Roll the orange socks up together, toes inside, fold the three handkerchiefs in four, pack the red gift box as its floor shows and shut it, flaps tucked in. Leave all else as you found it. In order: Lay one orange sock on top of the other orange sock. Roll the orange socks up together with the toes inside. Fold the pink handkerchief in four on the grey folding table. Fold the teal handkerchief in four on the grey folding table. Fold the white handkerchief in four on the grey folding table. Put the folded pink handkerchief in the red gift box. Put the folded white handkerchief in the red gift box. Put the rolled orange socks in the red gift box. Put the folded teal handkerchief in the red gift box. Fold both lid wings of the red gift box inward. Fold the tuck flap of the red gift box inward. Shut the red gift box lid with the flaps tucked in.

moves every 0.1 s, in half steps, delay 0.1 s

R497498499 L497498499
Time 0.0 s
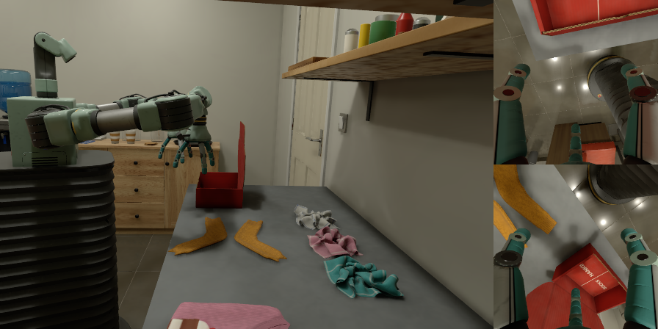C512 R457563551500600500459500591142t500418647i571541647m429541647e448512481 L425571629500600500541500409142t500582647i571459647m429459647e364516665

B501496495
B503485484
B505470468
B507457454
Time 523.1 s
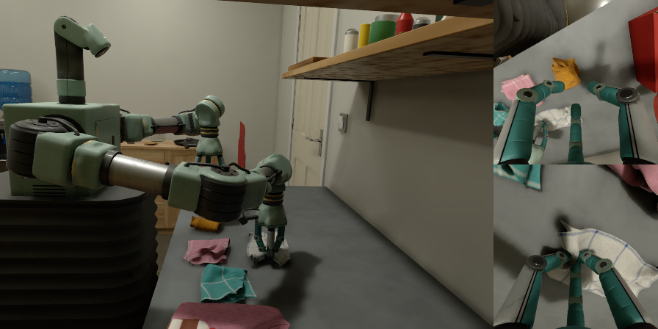C512 R518606467500600502503498600001t500486647i505502648m495502648e485544403 L470570527500600500484500599040t500528647i524486647m476486647e448528591

hold
hold
R499502498m524487482
hold
R499500498
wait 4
R498502496
hold
hold
R499494498
R499488498
R501476497497500499500
R500466496
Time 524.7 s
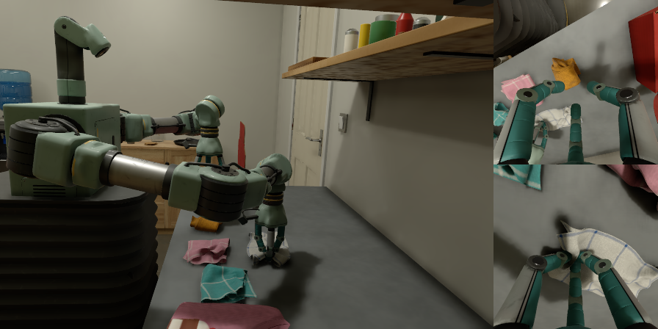C512 R518606467500600501503499600001t500486647i505502648m495502648e485544403 L470570527500600500484500599040t500528647i524486647m476486647e448528591

R500456496497498499500
R499452494
R498448492499496498500
R499448489
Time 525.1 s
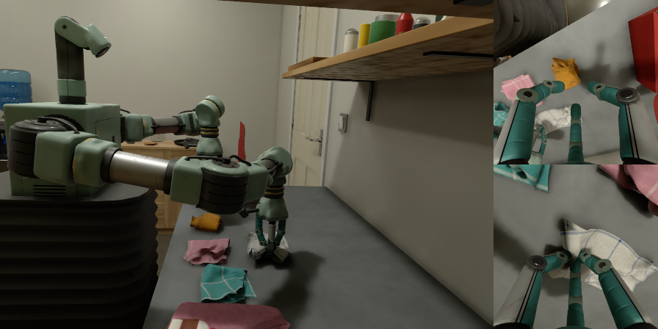C512 R518600467500600500502500600001t500486647i505502648m495502648e486540403 L470570527500600500484500599040t500528647i524486647m476486647e448528591

R501448488501496497500
R500448487501496497500
R500452487
R499456485500496496500
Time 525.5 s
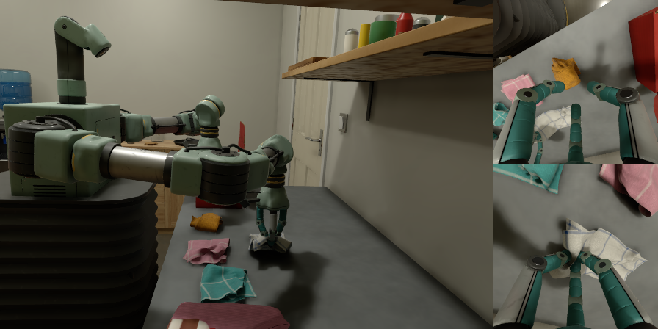C512 R518593465501600500500500600001t500486647i505502648m495502648e486535402 L470570527500600500484500599040t500528647i524486647m476486647e448528591

R500464487
R500472487
R500480491
hold
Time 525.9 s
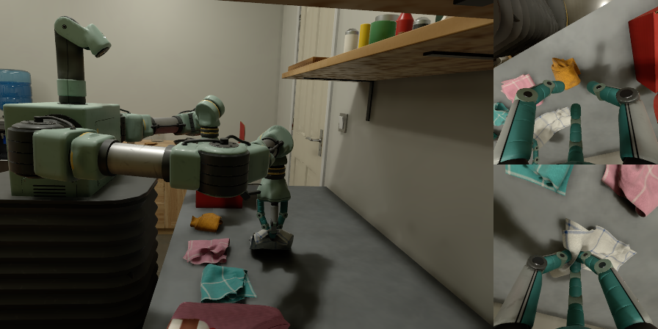C512 R519587463503600500499500600001t500486647i505502648m495502648e486531400 L470570527500600500484500599040t500528647i524486647m476486647e448528591

hold
hold
hold
R499490494501500497500
R499482487500498496500
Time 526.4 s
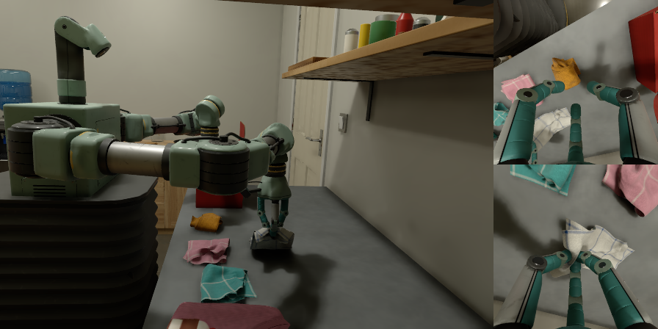C512 R519586463503600500499500600001t500486647i505502648m495502648e486530399 L470570527500600500484500599040t500528647i524486647m476486647e448528591

R501468479501498493500
R502456472500496491500
R505446464500496491500
R505440460499496489500
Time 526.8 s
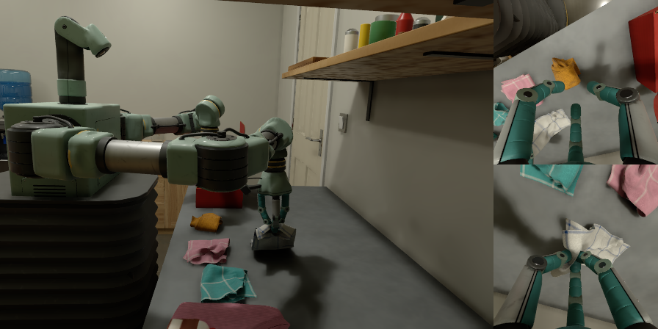C512 R520581460507600500497500600001t500486647i505502648m495502648e485528397 L470570527500600500484500599040t500528647i524486647m476486647e448528591

R506438455499496489500
R506436455501496488500
R507436453501496488500
R507436453501496488500
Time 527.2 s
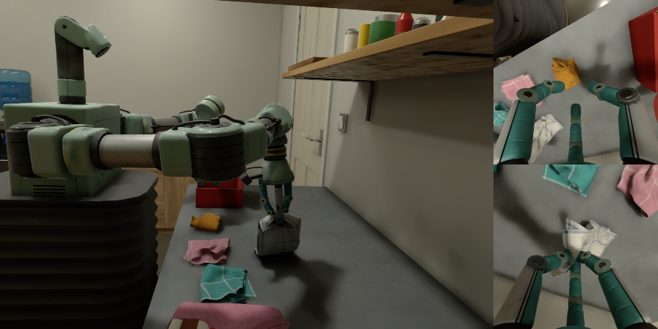C512 R521572454513599501495500600001t500486647i505502648m495502648e484522391 L470570527500600500484500599040t500528647i524486647m476486647e448528591

R507436450499498489500
R507438453499498489500
R507442455500498491500
R505448458500498491500
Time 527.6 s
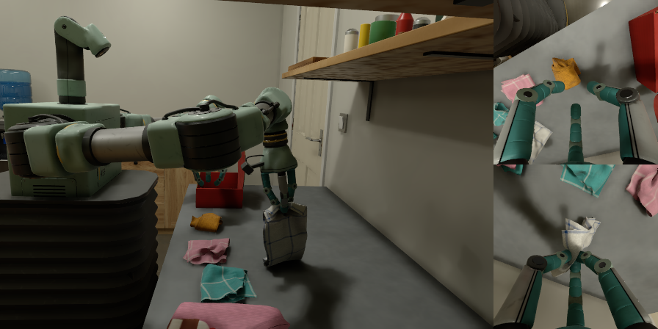C512 R523563446518598501494500600001t500486647i505502648m495502648e481516384 L470570527500600500484500599040t500528647i524486647m476486647e448528591

R503456463501498493500
R502464471499500494500
R500476482500500496500
R499486489
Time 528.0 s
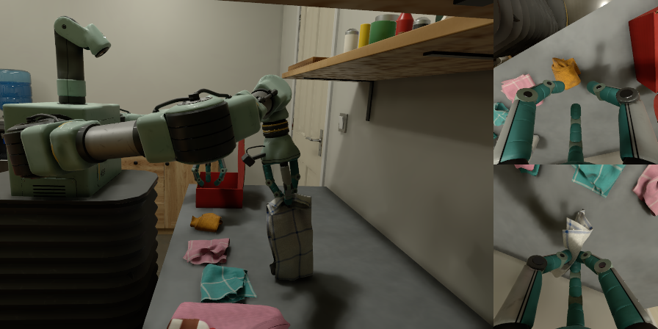C512 R524556441522597502493500600001t500486647i505502648m495502648e479512379 L470570527500600500484500599040t500528647i524486647m476486647e448528591

hold
hold
hold
hold
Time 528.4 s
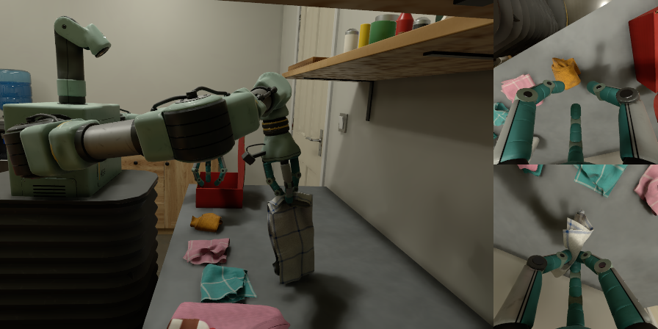C512 R524555440523597501493500600001t500486647i505502648m495502648e478511378 L470570527500600500484500599040t500528647i524486647m476486647e448528591

hold
hold
hold
hold
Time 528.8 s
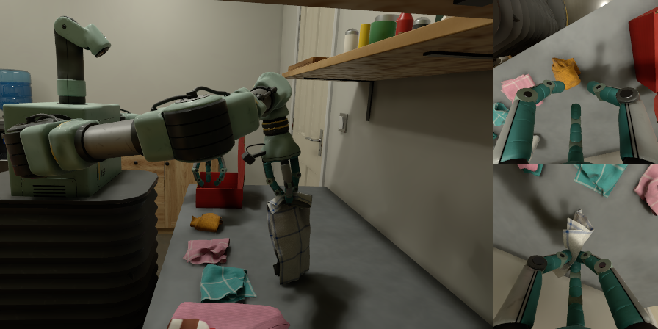C512 R524555440523597501493500600001t500486647i505502648m495502648e478511378 L470570527500600500484500599040t500528647i524486647m476486647e448528591

hold
hold
hold
hold
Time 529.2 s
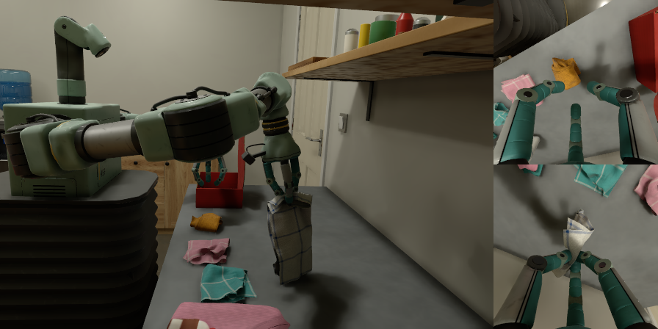C512 R524555440523597501493500600001t500486647i505502648m495502648e478511378 L470570527500600500484500599040t500528647i524486647m476486647e448528591

hold
hold
hold
hold
R497502508
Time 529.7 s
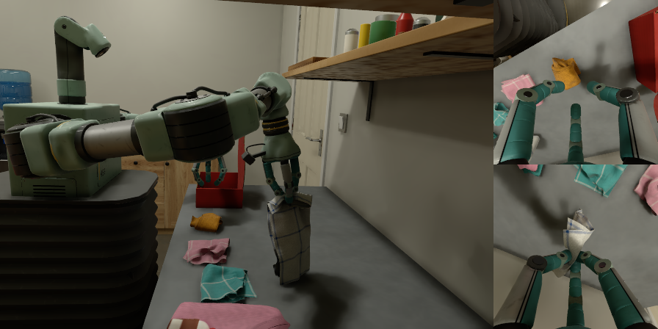C512 R524555440523597501493500600001t500486647i505502648m495502648e478511378 L470570527500600500484500599040t500528647i524486647m476486647e448528591

R497508517
R497516530501500502500
R496522539
R496530548500500504500
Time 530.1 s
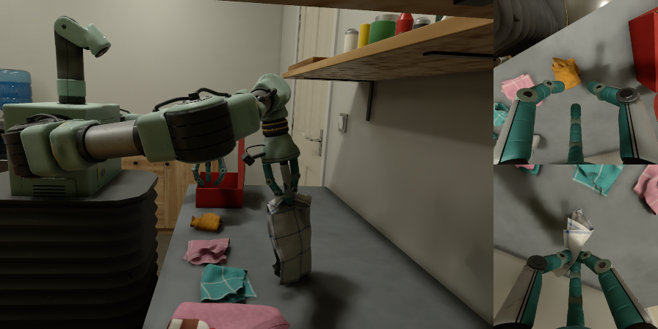C512 R524556442523597502493500600001t500486647i505502648m495502648e479512380 L470570526500600500484500599040t500528647i524486647m476486647e448528591

R495536555500500504500
R494540558501500506500
R492542559501498506500
R492544559501500506500
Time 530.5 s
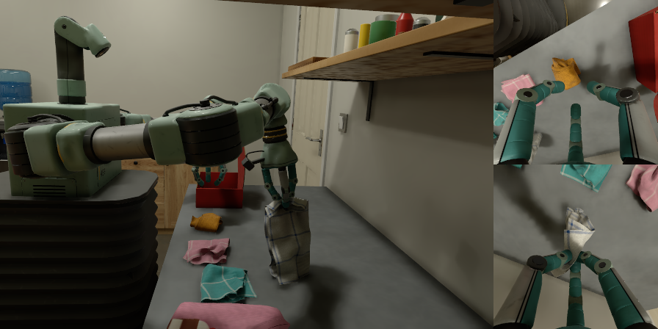C512 R523562450520598501493500600001t500486647i505502648m495502648e482515386 L470570527500600500484500599040t500528647i524486647m476486647e448528591

R493544556499500507500
R493546556499500507500
R493546556499500507500
R492544559499500507500
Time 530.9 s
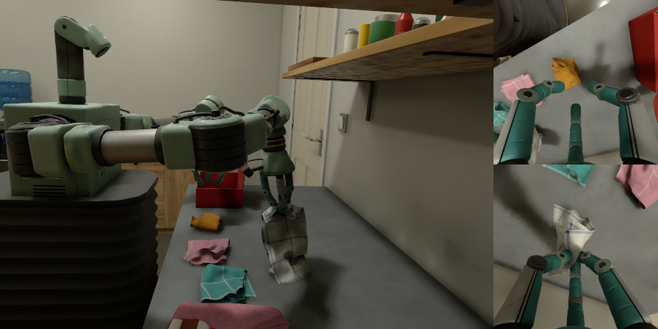C512 R523569459516599501493500600001t500486647i505502648m495502648e485519395 L470570527500600500484500599040t500528647i524486647m476486647e448528591

R492542559501500506500
R493540561501500506500
R491540562501500506500
R492538563501500506500
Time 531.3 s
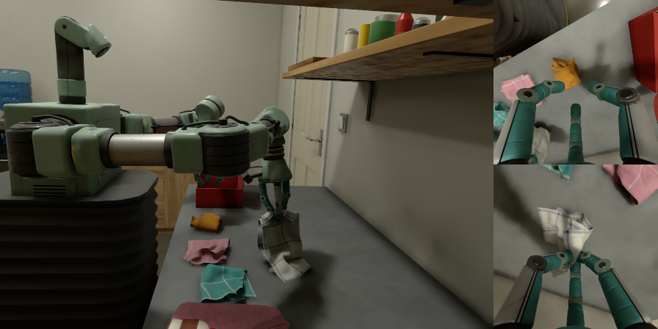C512 R522575468513599501493500600001t500486647i505502648m495502648e486524404 L470570527500600500484500599040t500528647i524486647m476486647e448528591

R492536563501500506500
R492534563501500506500
R492532563501500506500
R491528566501500506500
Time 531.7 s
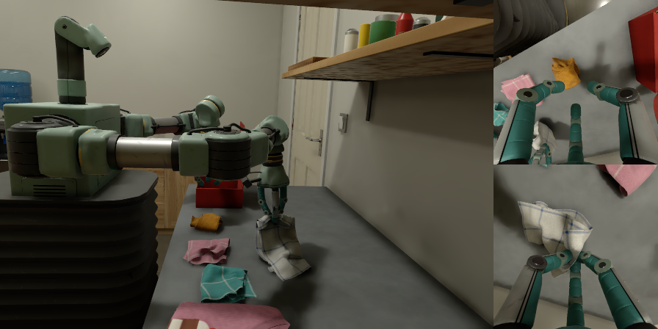C512 R521582479509600501493500600001t500486647i505502648m495502648e487528414 L470570527500600500484500599040t500528647i524486647m476486647e448528591

R492526568499500507500
R493520570
R491518570500500504500
R491516570500500504500
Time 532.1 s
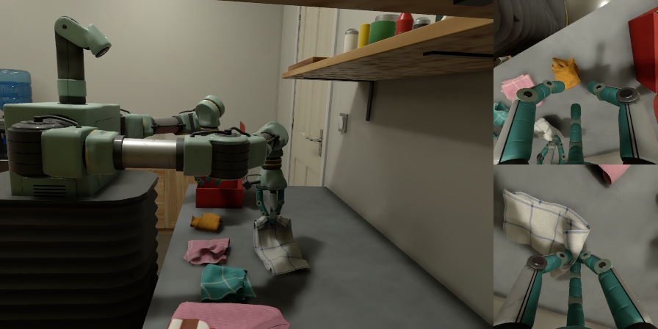C512 R520587490505600500493500600001t500486647i505502648m495502648e486530426 L470570527500600500484500599040t500528647i524486647m476486647e448528591

R491514570500500504500
R491510566500500504500
R491508562500500504500
R493504550
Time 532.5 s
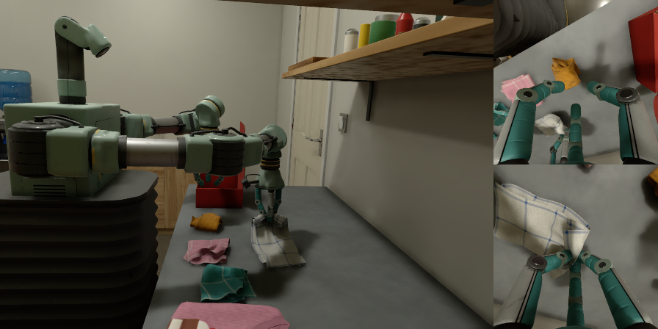C512 R519590501502600500493500600001t500486647i505502648m495502648e484531439 L470570527500600500484500599040t500528647i524486647m476486647e448528591

R494502538
R495498522
R496498511
hold
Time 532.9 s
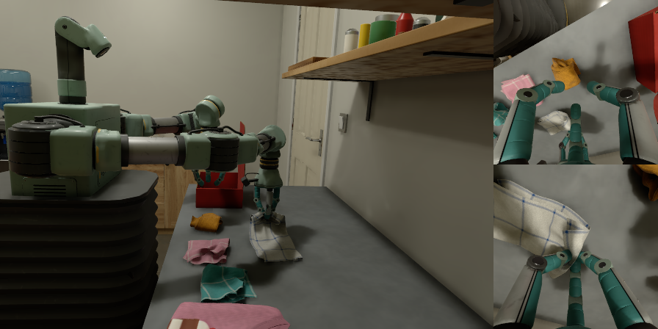C512 R518591508500600500493500600001t500486647i505502648m495502648e481531448 L470570527500600500484500599040t500528647i524486647m476486647e448528591

hold
hold
R499500494501500502500
R501502488
R503506479
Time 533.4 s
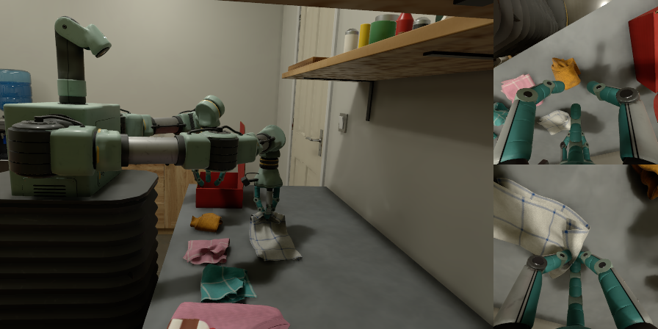C512 R518591509501600500493500600001t500486647i505502648m495502648e480531448 L470570527500600500484500599040t500528647i524486647m476486647e448528591

R506510471501498502500
R508516465
R511518462
R512520459500498500500
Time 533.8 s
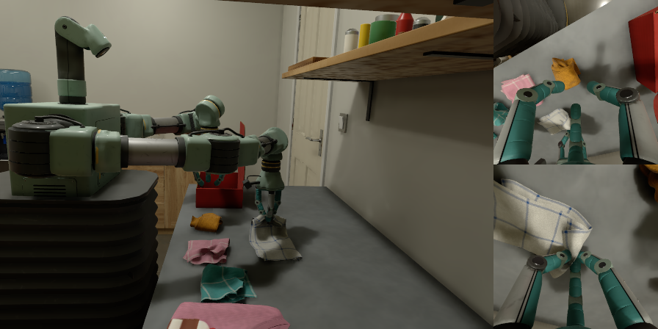C512 R520593505499600500492500600001t500486647i505502648m495502648e482533445 L470570527500600500484500599040t500528647i524486647m476486647e448528591

R512522459500496500500
R511522457
R511522457
R510520456500498500500
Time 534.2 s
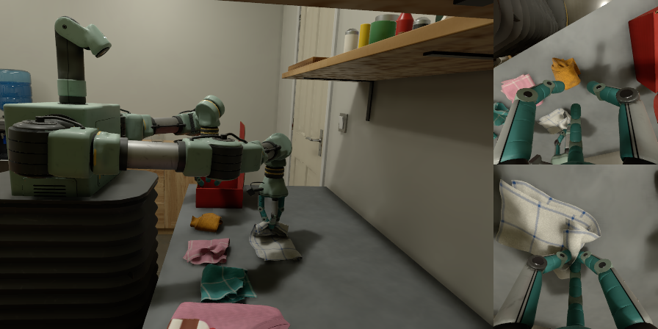C512 R522596500499600500491499600001t500486647i505502648m495502648e483535440 L470570527500600500484500599040t500528647i524486647m476486647e448528591

R510518456
R509516454500498500500
R509516454500498500500
R509514454500496500500
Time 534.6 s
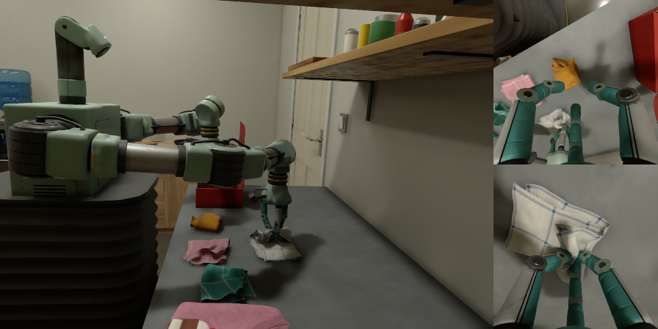C512 R524600493499600500490500599001t500486647i505502648m495502648e485537434 L470570527500600500484500599040t500528647i524486647m476486647e448528591

R509512454
R507508455
R506506457500498500500
R504504465
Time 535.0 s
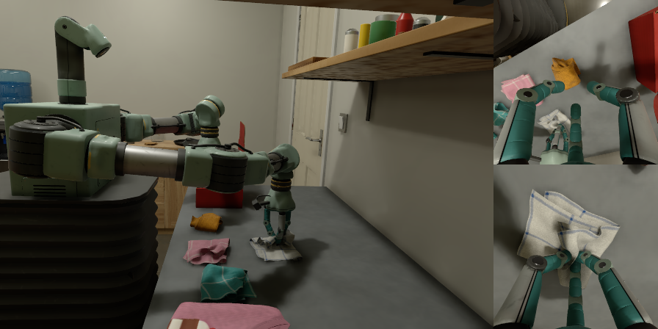C512 R526602486499600500488500599001t500486647i505502648m495502648e486538428 L470570527500600500484500599040t500528647i524486647m476486647e448528591

R502504472
R500502482
hold
hold
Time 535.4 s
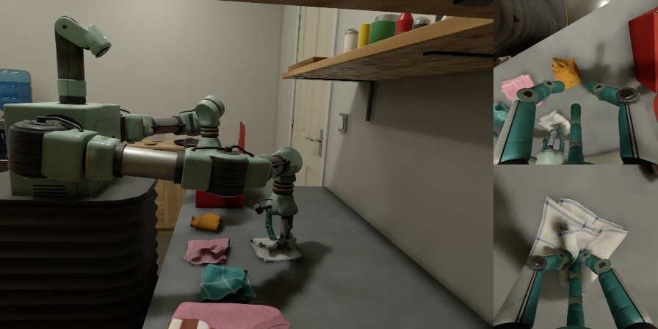C512 R526603482499600500488500599001t500486647i505502648m495502648e486539424 L470570527500600500484500599040t500528647i524486647m476486647e448528591

hold
R496496497
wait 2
R497496495
R497498493
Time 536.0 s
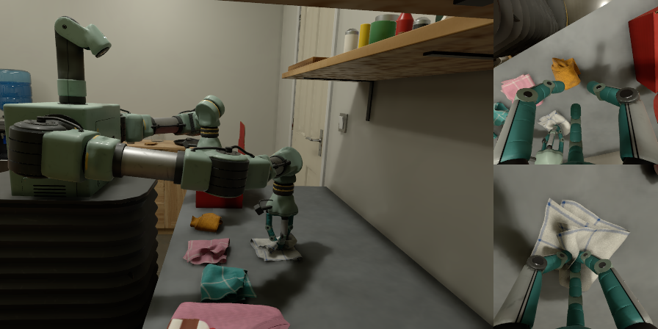C512 R526603481499600500488500599001t500486647i505502648m495502648e486539423 L470570527500600500484500599040t500528647i524486647m476486647e448528591

R497498488499500498500
R497500484e498514490
R496500482e499512487
R495500480
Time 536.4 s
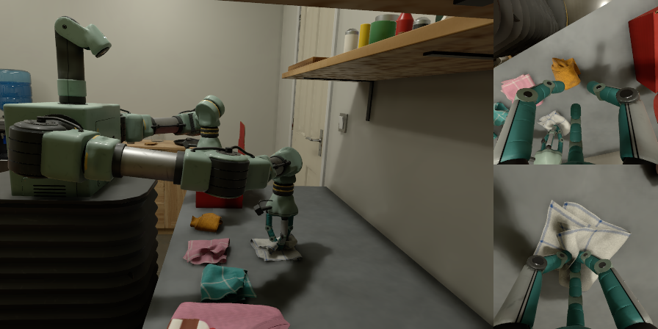C512 R526603480500600500488500599001t500486647i505502648m495502648e486539422 L470570527500600500484500599040t500528647i524486647m476486647e448528591

R496500482501500497500
R496498486
hold
R497496495
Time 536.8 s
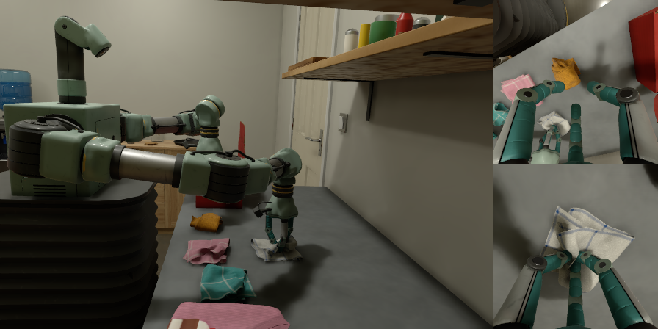C512 R526604478500600500488500599001t500486647i505502648m495502648e486541419 L470570527500600500484500599040t500528647i524486647m476486647e448528591

hold
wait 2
Rt500503497i492496495m507497495
Rt500495498i504503500m496503500
Rt500490501
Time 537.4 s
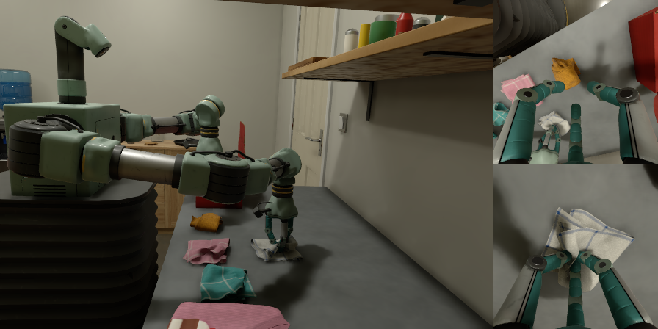C512 R526604477501600500488500599002t500485647i505502648m494502648e486541418 L470570527500600500484500599040t500528647i524486647m476486647e448528591

Rt500488503i504504500
Rt500486503m499501499
Rt500487502i501501499
Rt500489501i499500499
